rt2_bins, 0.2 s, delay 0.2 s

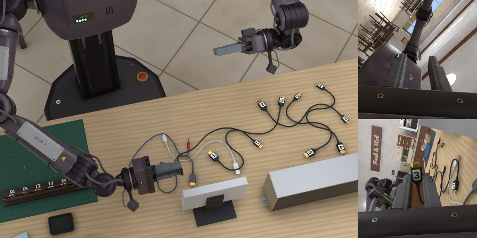R 624 84 127, 11 99 1, 30 -2 -95, 15. L 365 305 238, -10 -99 -5, 58 -11 80, 32. Camera 1206 -150 1686, -42 17 -89, 34 94 2

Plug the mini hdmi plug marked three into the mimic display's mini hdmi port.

0 132 128 127 128 148 128 255 128 128 128 128 128 128 181
